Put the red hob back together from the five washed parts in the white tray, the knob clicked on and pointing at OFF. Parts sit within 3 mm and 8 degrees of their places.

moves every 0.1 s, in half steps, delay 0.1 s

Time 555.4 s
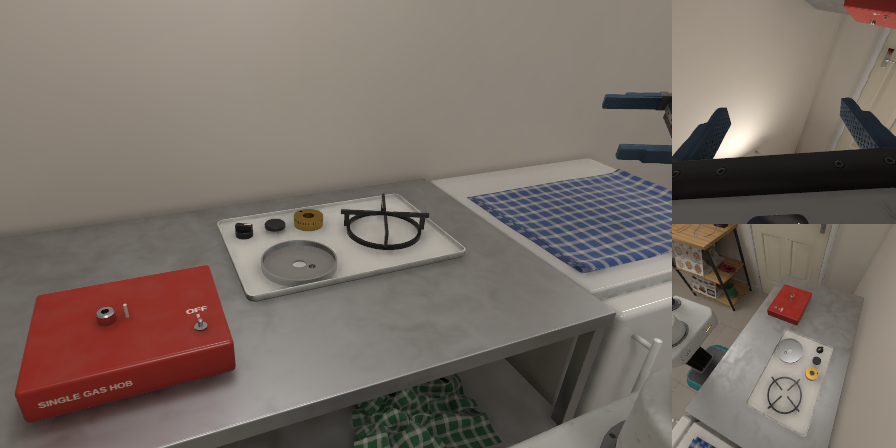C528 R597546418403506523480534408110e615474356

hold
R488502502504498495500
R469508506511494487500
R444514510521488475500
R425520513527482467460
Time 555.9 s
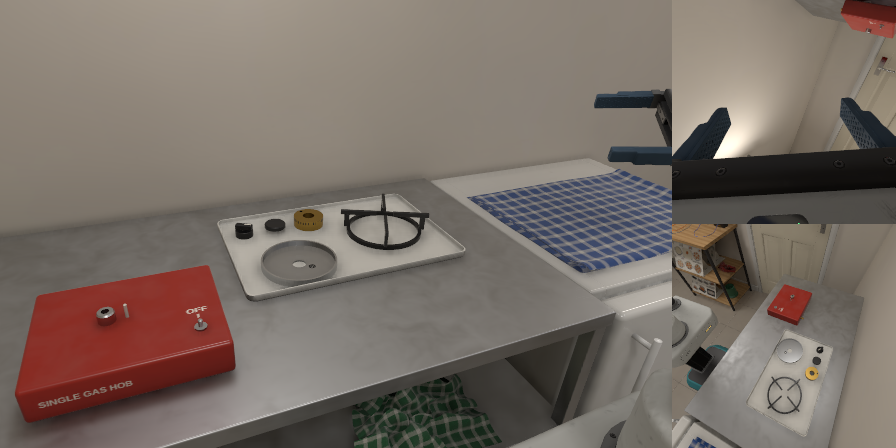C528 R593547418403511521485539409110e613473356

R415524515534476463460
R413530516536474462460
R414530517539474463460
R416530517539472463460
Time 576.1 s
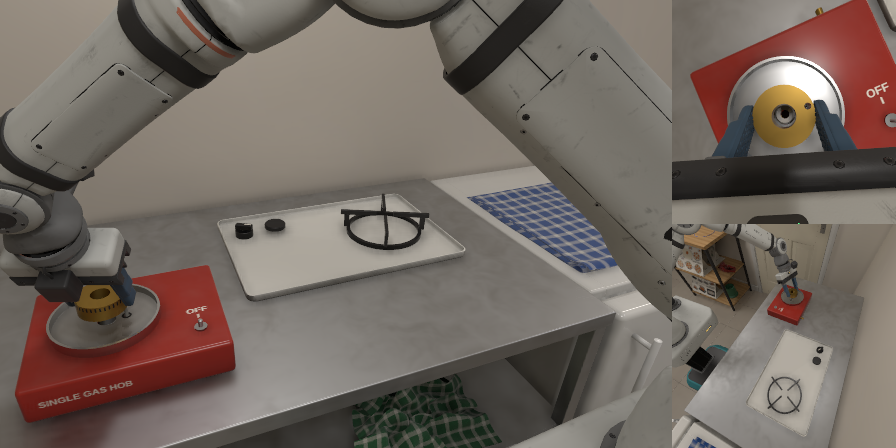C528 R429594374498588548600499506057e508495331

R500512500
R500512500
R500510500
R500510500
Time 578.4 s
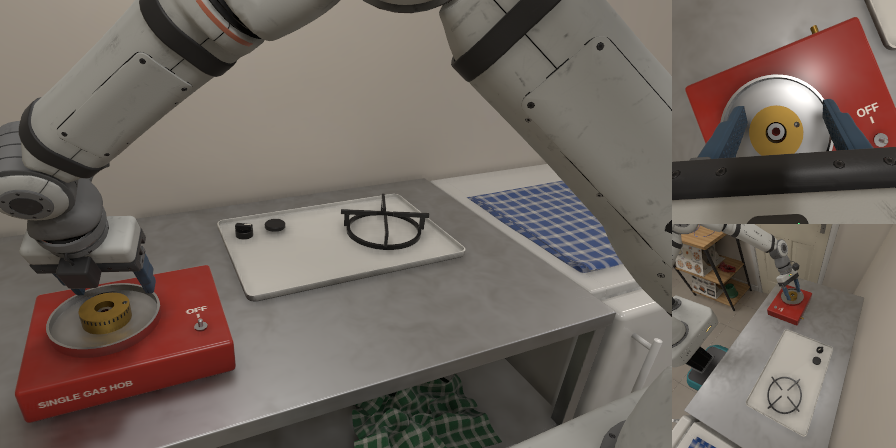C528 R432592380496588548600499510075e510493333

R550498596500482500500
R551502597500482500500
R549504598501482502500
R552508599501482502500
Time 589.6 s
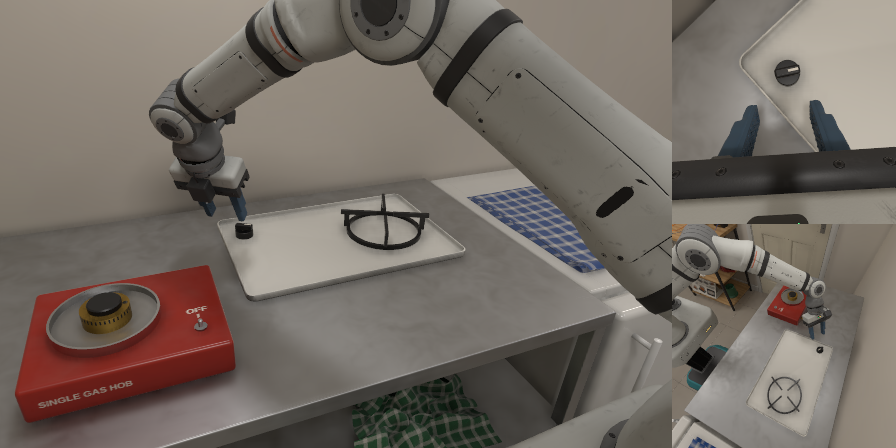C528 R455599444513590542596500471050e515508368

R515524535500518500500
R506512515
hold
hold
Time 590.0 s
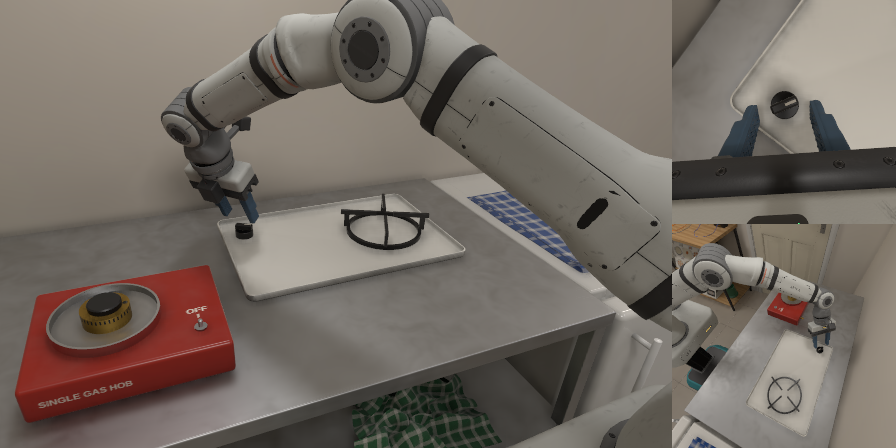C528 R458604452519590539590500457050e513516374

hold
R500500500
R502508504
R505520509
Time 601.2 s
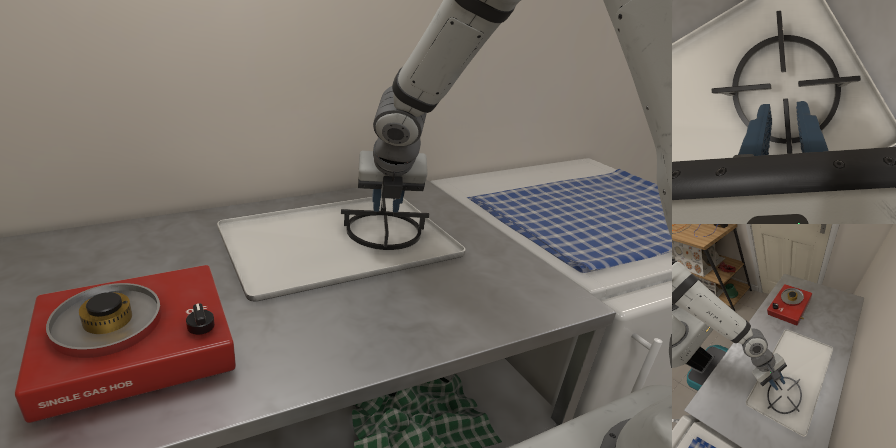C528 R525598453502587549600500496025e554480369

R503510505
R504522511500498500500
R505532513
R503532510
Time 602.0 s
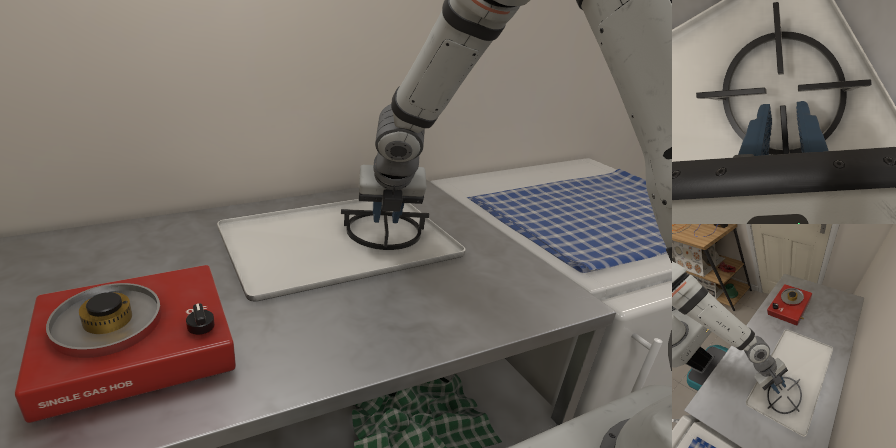C528 R526606455502587549600500496025e553484374

hold
R500498500500500500476
hold
hold
hold
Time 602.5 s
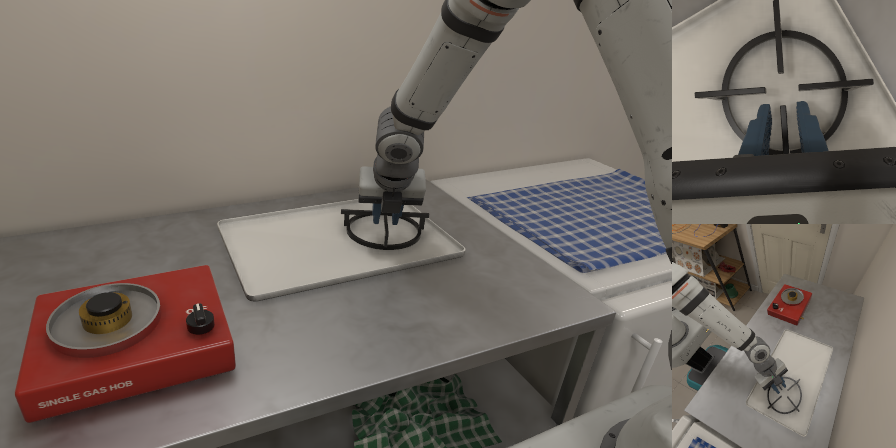C528 R526606455502587549600500496025e553484374

hold
hold
R499500498
hold
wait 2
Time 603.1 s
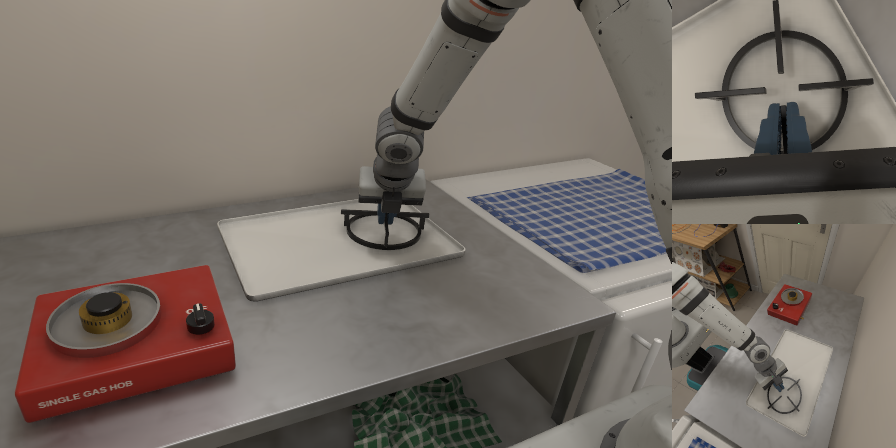C528 R526606455502587549600499496006e553484374

R498484496501498502500
R492468493501496502500
R478452480500492500500
R459450463500486500500
R438454445500478500500
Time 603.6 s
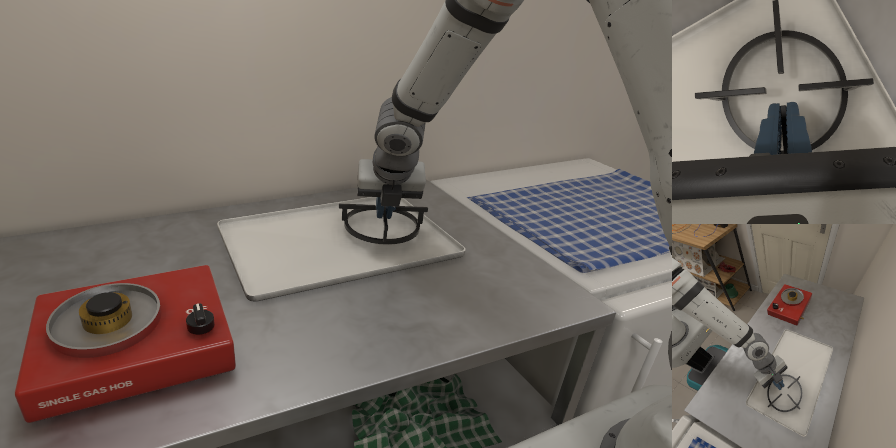C528 R525603454501587549600500498006e554481370

R425464434502472499500
R417470427502468499500
R416476425501468502500
R415476423501468502500
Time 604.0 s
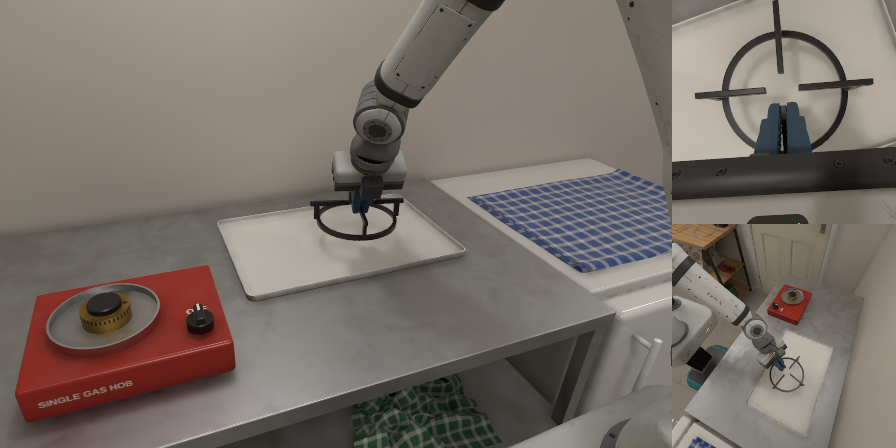C528 R510594441492587548599499517006e552476360

R417478422500468500500
R415478423500468500500
R415480423501468502500
R415482423501468502500
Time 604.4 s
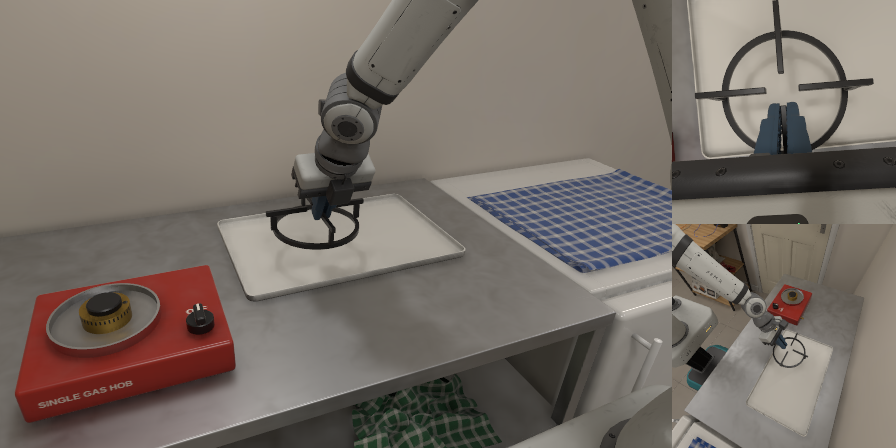C528 R494590426482587545592499538006e549473352

R415482423501468502500
R414482422500468500500
R414482422500468500500
R413484420501468502500
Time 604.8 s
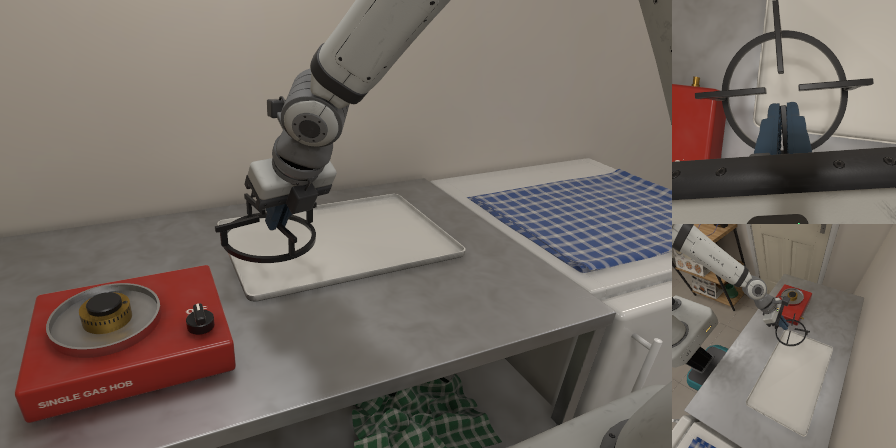C528 R477587411472587540582500557006e546472345

R413486420501468502500
R412486418501466502500
R412488418500466500500
R412490418500466500500
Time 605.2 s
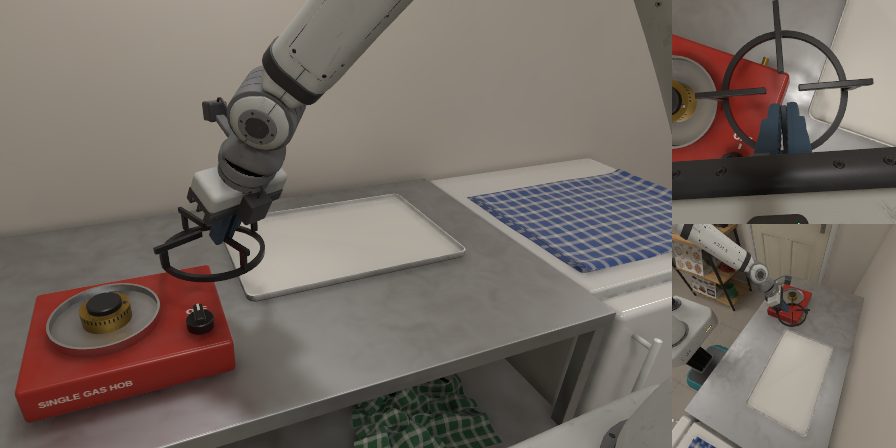C528 R459584395464587533567500574006e542472340

R413492420499468503500
R417494422499470503500
R427502428501472502500
R443512447501478502500
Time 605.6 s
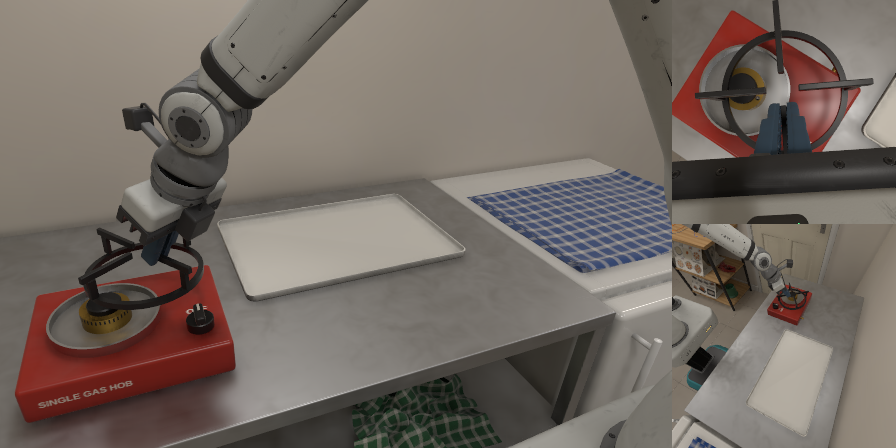C528 R444583380458587525551500586006e535474336

R463522466501484502500
R482524485
R494522494
R499514498
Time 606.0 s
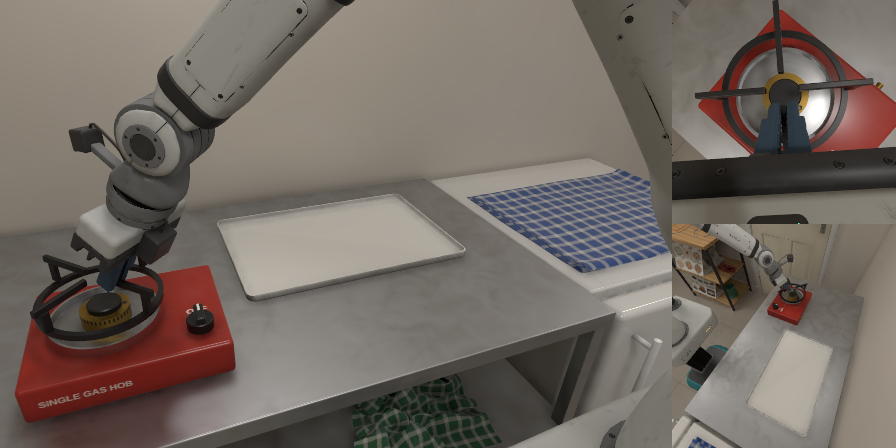C528 R434586370454587519538500592006e529478335

hold
hold
hold
R501500502
R502504504
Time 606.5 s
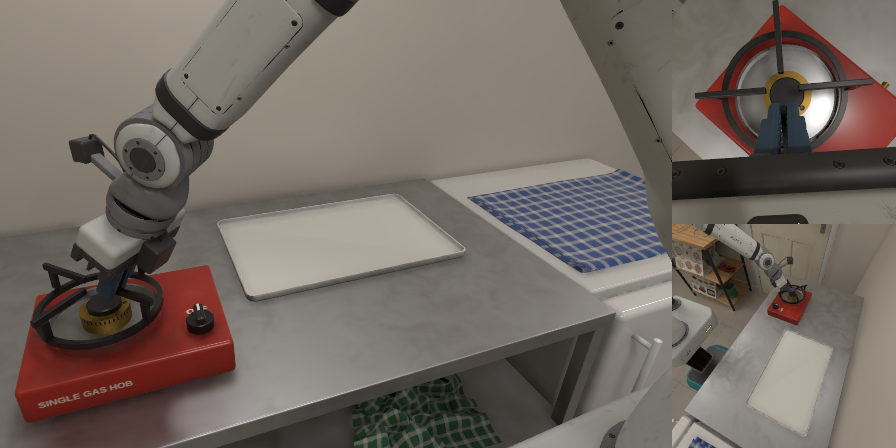C528 R434588370454587519538500592006e528479335

R502506504498500501500
R504508503
R502508504
R501510502
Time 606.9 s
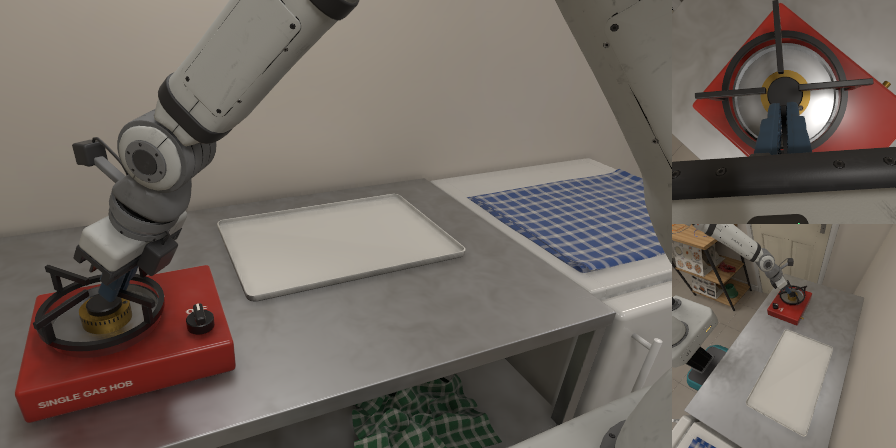C528 R434589371454587518538501592006e528479336

R500510500
R500510500
R500510500
R500510500
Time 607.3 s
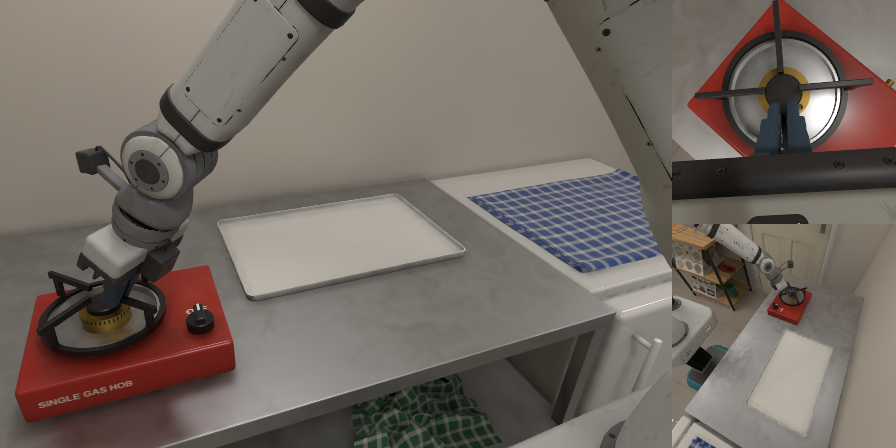C528 R434592371454587518538501592006e527480337

R502508499
hold
hold
R500498500
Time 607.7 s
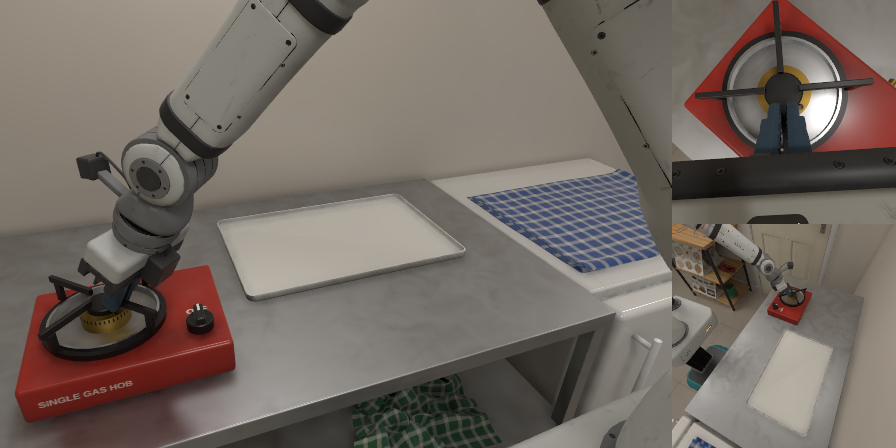C528 R434593371454587519538500592006e526480337

hold
hold
hold
R500500500500500500520
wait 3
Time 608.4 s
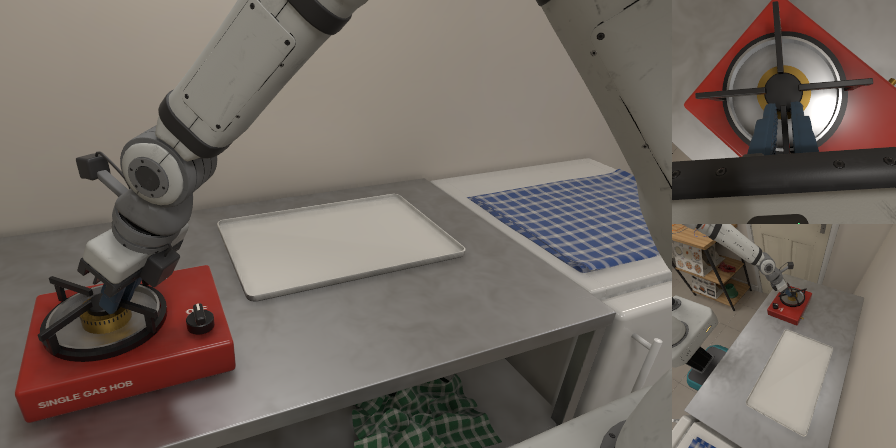C528 R434593371454587518538501592018e526481337

hold
hold
R502484499
R504468498
R511446496
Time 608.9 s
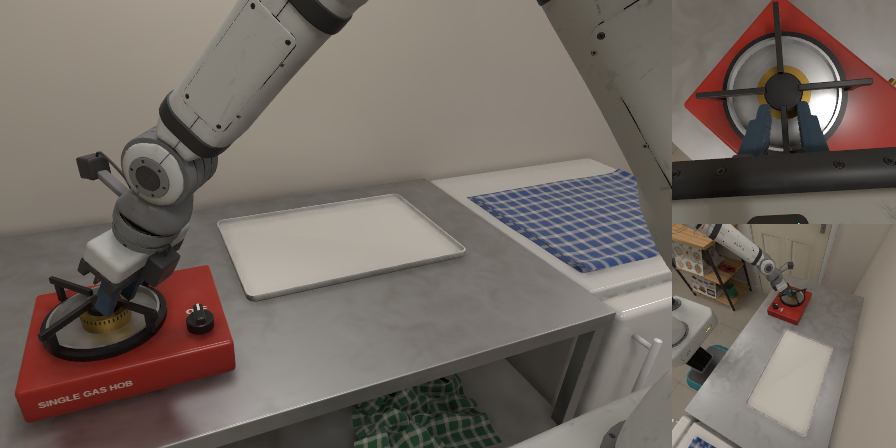C528 R434593371454587518538501592026e526480337

R521436493
R535430485
R547436481
R546446480
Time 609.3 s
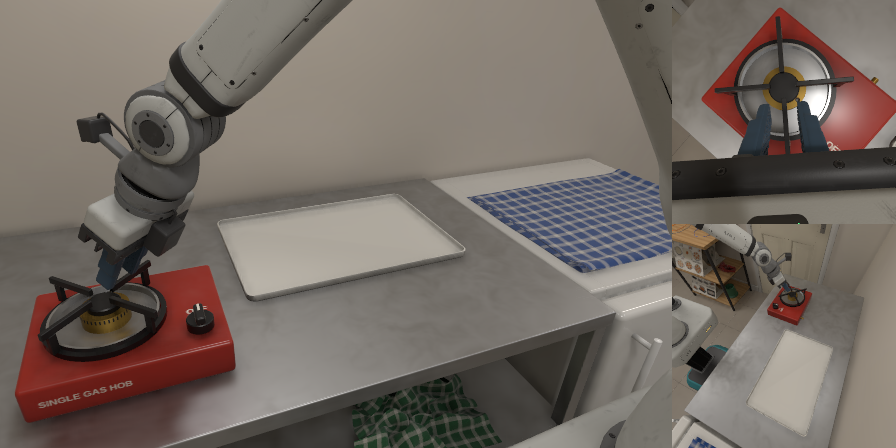C528 R438581369454587518538501592026e535474334

R539462483
R522478490
hold
hold
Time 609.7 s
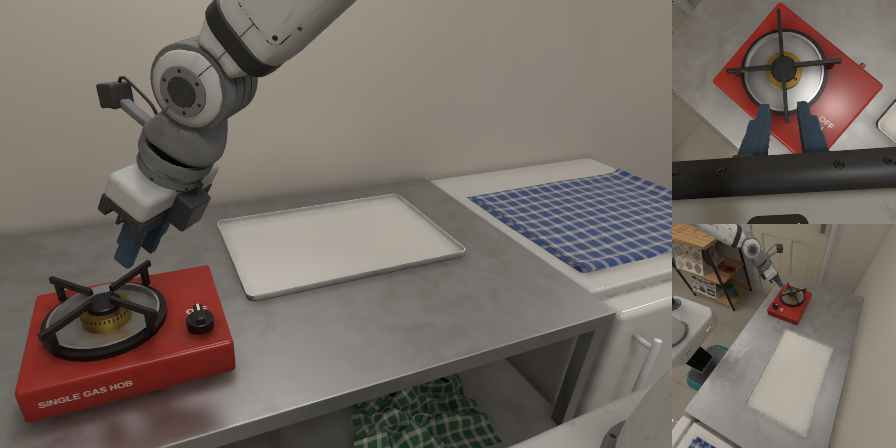C528 R445573366454587519538501592026e544469330

hold
hold
R500500500
hold
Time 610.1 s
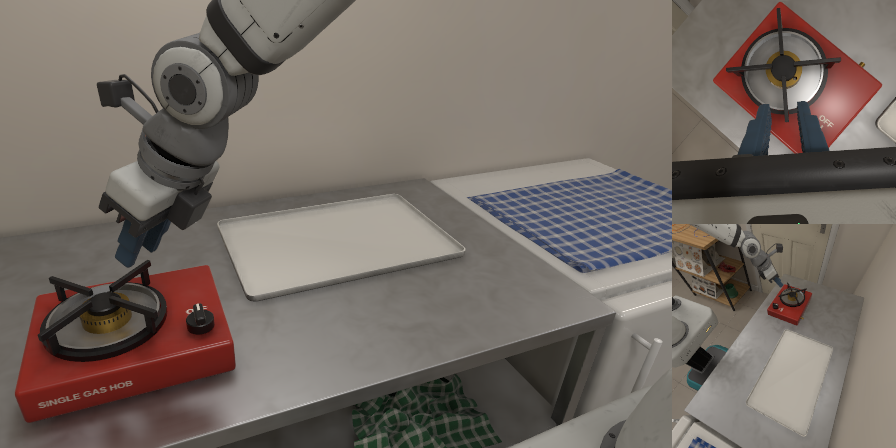C528 R446573366454587518538501592026e545469330

hold
hold
hold
hold
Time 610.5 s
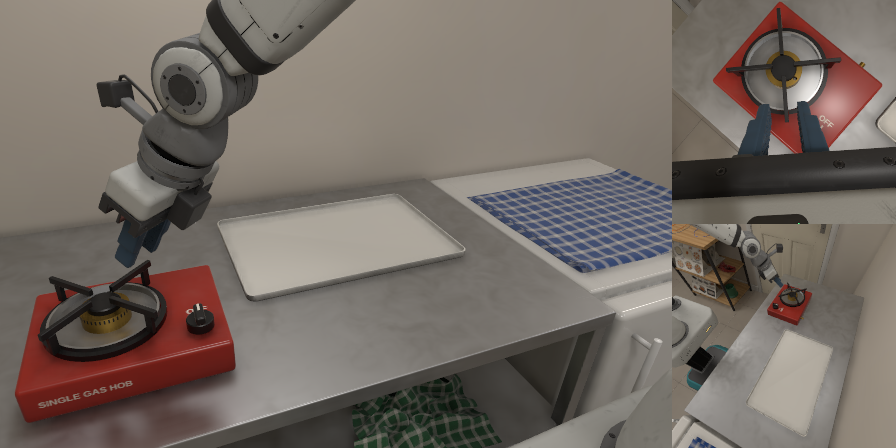C528 R445573366454587518538501592026e544469330

hold
hold
hold
hold
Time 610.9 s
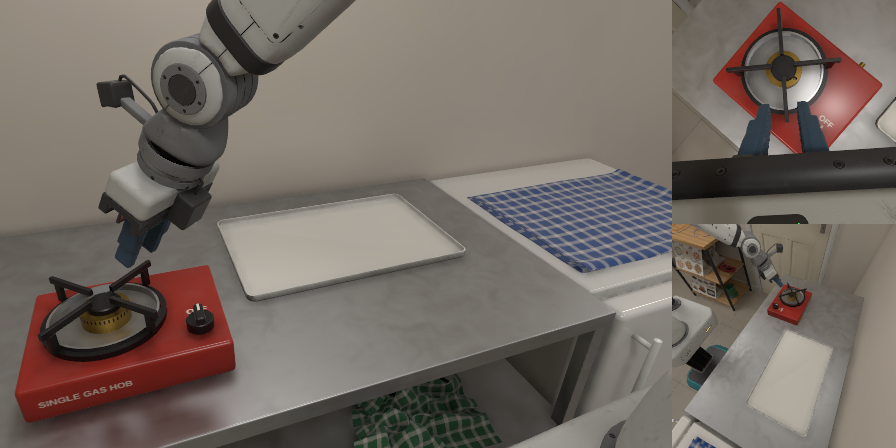C528 R445573366454587518538501592026e544469330

done
